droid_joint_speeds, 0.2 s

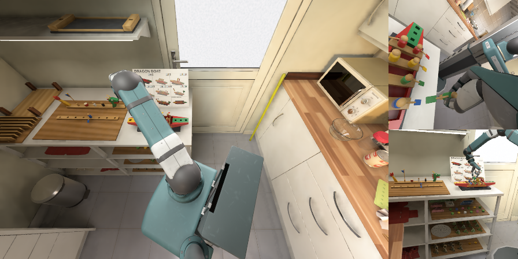R joints 28 54 76 86 159, 489 -230 973, 9 20 -98, -98 19 -5, 4, tips 16 33 124, 16 59 125, 7 45 62. Torso joints 730. Base. Head -65 55. Camera -30 107 1671, 24 -52 -82, -91 -42 0

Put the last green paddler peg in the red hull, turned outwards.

[0.11, 0.13, -0.25, 0.13, -0.01, 1.00, 0.000, 0.000, 0.000, 0.000, 0.000, 0.000, 0.000, 0.000, 0.000, 0.000, 0.000, 0.000, 0.00, 0.00, 0.00]
